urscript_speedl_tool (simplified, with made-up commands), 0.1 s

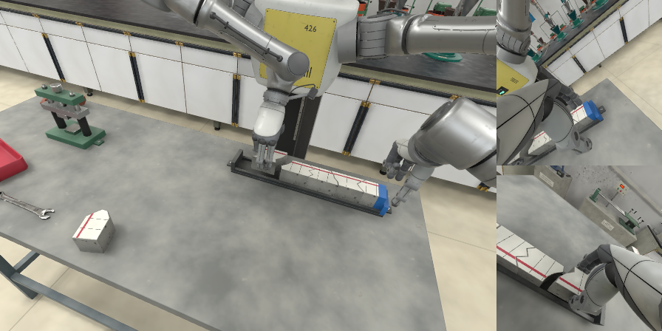R 89 454 566, 4 99 10, -36 11 -92, 43, tips 14 21 134, 26 80 136, 8 80 135, -11 47 60. L 353 385 402, 0 100 0, -33 0 -94, 69, tips 12 -8 134, 25 -94 135, 7 -94 135, -11 -44 71. Base. Camera 520, 5 65 76, 100 -7 0

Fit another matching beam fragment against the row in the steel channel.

right: speedl(in_tool([-0.002, 0.001, 0.038, 0.00, 0.00, 0.00]), a=5)
right: rq_move(185)
right: set_thumb([0.000, 0.000, 0.000])
right: set_index([0.000, 0.000, 0.000])
right: set_middle([0.000, 0.000, 0.000])
right: set_ring([0.000, 0.000, 0.000])
left: speedl(in_tool([0.000, 0.000, 0.000, 0.00, 0.00, 0.00]), a=5)
left: rq_move(84)
left: set_thumb([0.000, 0.000, 0.000])
left: set_index([0.000, 0.000, 0.000])
left: set_middle([0.000, 0.000, 0.000])
left: set_ring([0.000, 0.000, 0.000])
set_base([0.000, 0.000, 0.00])
